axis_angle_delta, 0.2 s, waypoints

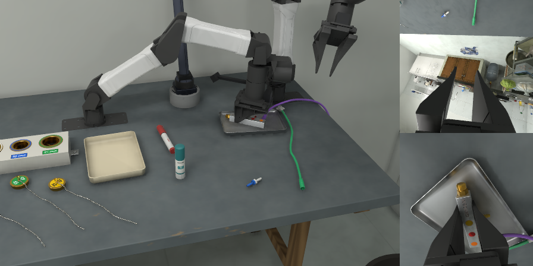R 174 128 838, -4 -1 -100, -81 58 2, 20. L 385 269 1079, 54 -39 -75, 43 89 -15, 32. Camera 1262 -276 1537, -81 21 -55, 25 97 1

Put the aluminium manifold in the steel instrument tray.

right position: 0.0 0.1 0.0; rotation: 0.95 -0.30 0.00 0.3; gripper: 1.5
left rotation: -0.06 0.18 -0.98 0.1; gripper: 3.1
